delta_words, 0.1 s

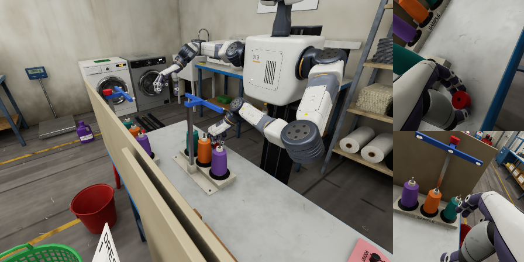R -156 297 932, -9 94 -32, -90 -21 -39, 73, tips 15 3 124, 24 91 126, 6 91 125, -10 40 66, -22 39 59. L 73 520 785, 1 100 0, 100 -1 -2, 24, tips 15 -26 124, 24 -65 125, 6 -65 125, -10 -40 63, -21 -40 56. Camera 535, -2 49 87, 100 4 0

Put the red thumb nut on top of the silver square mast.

R right 0t500500500i500500500m500500500r500500500l501500499 L up 30 ccw 5 close 15t501485497i499507498m500507498r500500498l500500498
